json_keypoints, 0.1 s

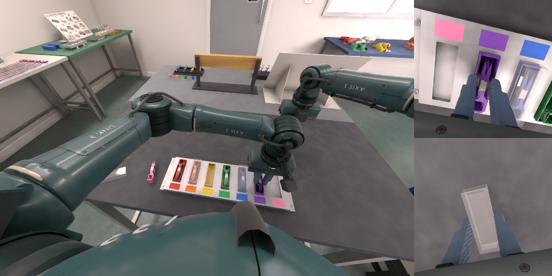R 587 -191 78, -1 0 -100, 6 -100 0, 30. L 373 -96 35, -1 1 -100, -6 100 1, 18. Base. Head 13 46. Camera 108 18 469, 68 16 -72, 22 -97 0
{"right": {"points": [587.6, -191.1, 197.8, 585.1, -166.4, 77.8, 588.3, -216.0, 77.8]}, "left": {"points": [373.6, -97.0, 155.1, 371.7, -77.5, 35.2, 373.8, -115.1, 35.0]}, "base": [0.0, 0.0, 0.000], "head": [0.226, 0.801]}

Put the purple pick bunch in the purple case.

{"right": {"points": [587.6, -191.0, 197.9, 585.4, -170.8, 77.8, 588.0, -211.4, 77.9]}, "left": {"points": [373.6, -96.9, 157.1, 371.5, -75.0, 37.2, 374.0, -117.6, 37.0]}, "base": [0.2, 0.3, 0.000]}
